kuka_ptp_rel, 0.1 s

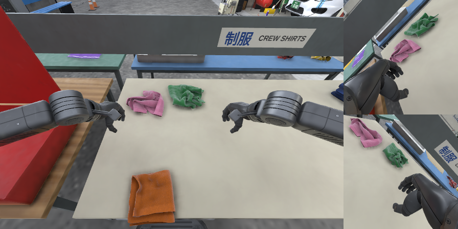R joints 80 68 -80 129 54 -68 56, 431 -223 925, 0 -1 -100, 98 17 0, 43, tips 15 18 124, 21 76 125, 4 76 125, -13 76 121, -28 78 109. L joints 79 65 -80 129 53 -70 58, 433 227 919, 0 -1 -100, -98 18 0, 43, tips 15 -18 124, 21 -76 125, 4 -76 125, -12 -76 121, -28 -78 109. Torso joints 267. Base. Head 0 45. Camera 103 14 1354, 66 -1 -75, 0 -100 1

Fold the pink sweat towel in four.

R: PTP_REL {A1 0.19, A2 -0.61, A3 0.02, A4 0.14, A5 -0.18, A6 -0.73, A7 0.45}
R: GRIP(43.4)
L: PTP_REL {A1 -0.18, A2 0.65, A3 0.01, A4 -0.07, A5 0.16, A6 0.71, A7 -0.41}
L: GRIP(43.2)
SET_base({forward -0.1, left -1.6, turn_left -0.03})
